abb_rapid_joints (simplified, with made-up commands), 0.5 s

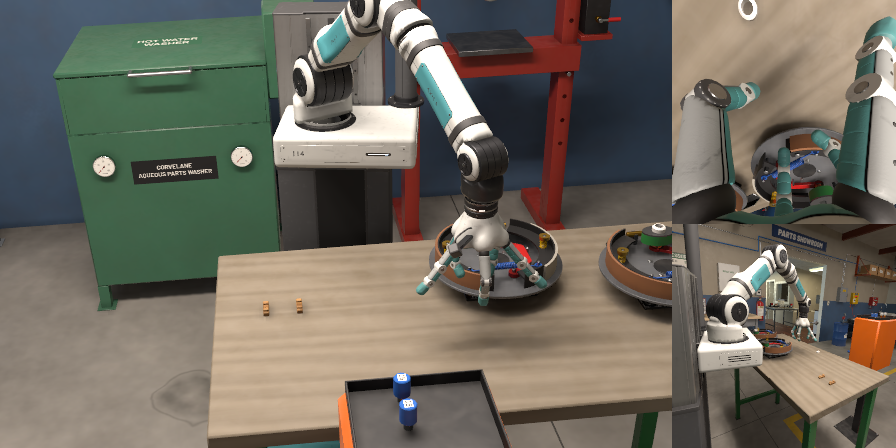R joints -34 42 84 1 54 -154, 571 347 117, -1 1 -100, -99 -13 1, 82, tips 0 -56 147, 110 -36 132, 27 37 146, -27 37 146, -110 -36 131. Torso joints 722. Base. Camera 1966 267 1006, -87 -11 -48, -11 99 -4
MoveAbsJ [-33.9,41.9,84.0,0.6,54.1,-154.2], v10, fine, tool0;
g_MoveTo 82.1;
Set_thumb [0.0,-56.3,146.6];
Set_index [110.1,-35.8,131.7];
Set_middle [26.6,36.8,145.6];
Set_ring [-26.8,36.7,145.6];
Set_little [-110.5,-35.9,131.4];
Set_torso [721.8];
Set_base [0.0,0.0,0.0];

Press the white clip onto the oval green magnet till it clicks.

MoveAbsJ [-27.8,60.9,54.9,0.1,64.1,-157.8], v300, fine, tool0;
g_MoveTo 50.0;
Set_thumb [0.0,-36.5,137.9];
Set_index [113.2,-36.2,128.9];
Set_middle [18.2,25.0,132.9];
Set_ring [-17.6,24.5,132.5];
Set_little [-113.1,-36.9,128.6];
